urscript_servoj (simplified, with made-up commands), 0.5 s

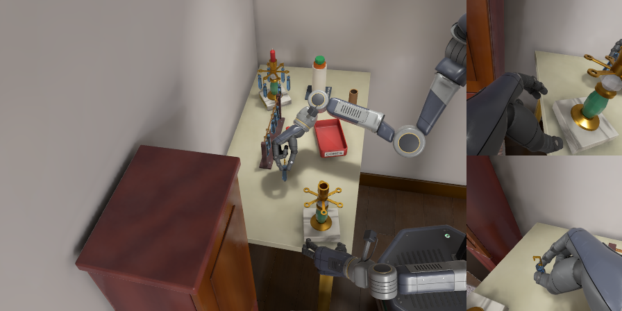R joints -29 43 61 76 17 -76 -12, 628 -110 129, 9 72 -69, 100 -10 3, 1, tips 15 35 125, 16 57 125, 6 44 68, -10 41 61, -22 40 55. L joints 59 33 -65 75 85 -54 -9, 548 156 72, -4 -77 -64, -99 12 -9, 76, tips 15 -1 125, 24 -92 126, 6 -92 125, -10 -40 66, -21 -39 60. Torso joints 585. Base. Camera 724 829 1215, 5 -68 -73, -99 5 -11
right: servoj([-0.5018, 0.7537, 1.0654, 1.3273, 0.2886, -1.3311, -0.2111])
right: rq_move(253)
right: set_thumb([0.015, 0.035, 0.125])
right: set_index([0.016, 0.057, 0.125])
right: set_middle([0.006, 0.044, 0.068])
right: set_ring([-0.010, 0.041, 0.061])
right: set_little([-0.022, 0.040, 0.055])
left: servoj([1.0377, 0.5722, -1.1319, 1.3031, 1.4804, -0.9478, -0.1602])
left: rq_move(54)
left: set_thumb([0.015, -0.001, 0.125])
left: set_index([0.024, -0.092, 0.126])
left: set_middle([0.006, -0.092, 0.125])
left: set_ring([-0.010, -0.040, 0.066])
left: set_little([-0.021, -0.039, 0.060])
set_torso([0.585])
set_base([0.000, 0.000, 0.0000])

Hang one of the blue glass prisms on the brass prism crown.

right: servoj([-0.3417, 0.8855, 0.9304, 1.0149, 0.3174, -1.4886, -0.4264])
right: rq_move(255)
right: set_thumb([0.016, 0.040, 0.123])
right: set_index([0.017, 0.052, 0.124])
right: set_ring([-0.010, 0.041, 0.060])
right: set_little([-0.021, 0.040, 0.056])
left: rq_move(53)
left: set_index([0.024, -0.091, 0.126])
left: set_middle([0.007, -0.092, 0.126])
set_base([0.000, 0.000, 0.0001])
